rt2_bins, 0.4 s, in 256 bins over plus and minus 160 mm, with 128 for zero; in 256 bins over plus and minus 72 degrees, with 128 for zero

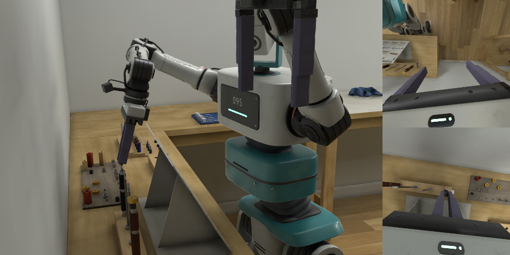R 444 -143 216, 26 -5 -96, -19 -98 0, 13. L 383 485 508, 0 0 -100, 0 100 0, 128. Base. Camera 770 1033 635, -41 -87 -27, -90 43 -2

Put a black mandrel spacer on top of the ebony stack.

0 128 128 113 128 128 128 255 128 128 128 128 128 128 0 128 128 128
